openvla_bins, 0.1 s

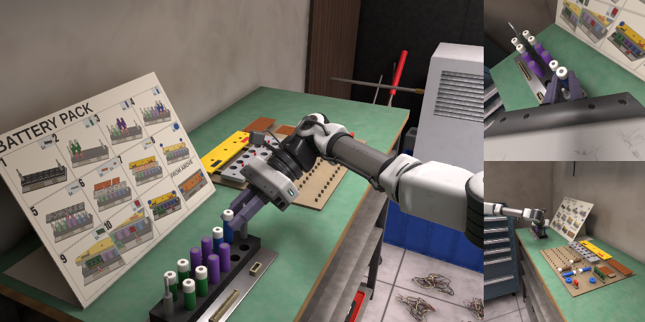R -18 107 856, -71 70 -11, -51 -40 77, 17. Base. Camera 557, 0 -89 -45

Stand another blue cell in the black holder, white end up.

128 130 129 128 128 128 21 128 128 128
